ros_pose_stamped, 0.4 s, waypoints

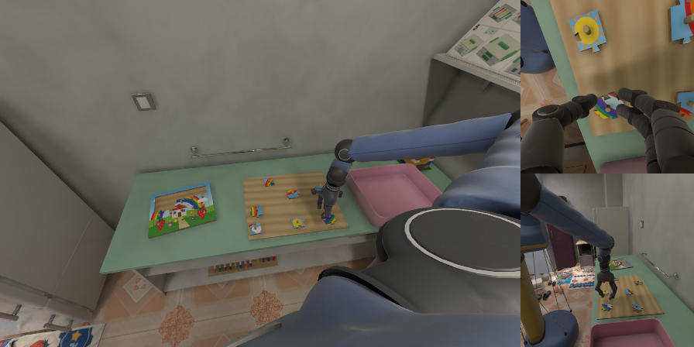R 448 -599 75, 0 1 -100, 78 -63 0, 32, tips 0 -28 177, 15 27 178, -15 26 178. Base. Head -31 45. Camera 123 -52 901, 61 -36 -71, -51 -86 0
pose: {position: {x: 0.4481, y: -0.5990, z: 0.0745}, orientation: {x: -0.902, y: -0.432, z: -0.001, w: 0.003}}
gripper: {position: 0.0321}
thumb: {thumb_x: 0.0000, thumb_y: -0.0279, thumb_z: 0.1768}
index: {index_x: 0.0152, index_y: 0.0270, index_z: 0.1784}
middle: {middle_x: -0.0152, middle_y: 0.0263, middle_z: 0.1778}
base: {forward: 0.0000, left: 0.0000, turn_left: 0.000}
head: {pan: -0.537, tilt: 0.786}

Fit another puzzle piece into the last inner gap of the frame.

pose: {position: {x: 0.4232, y: -0.6293, z: 0.0587}, orientation: {x: -0.939, y: -0.345, z: -0.001, w: 0.004}}
gripper: {position: 0.0322}
thumb: {thumb_x: 0.0000, thumb_y: -0.0282, thumb_z: 0.1769}
index: {index_x: 0.0152, index_y: 0.0269, index_z: 0.1785}
middle: {middle_x: -0.0152, middle_y: 0.0264, middle_z: 0.1777}
base: {forward: -0.0001, left: 0.0000, turn_left: 0.000}
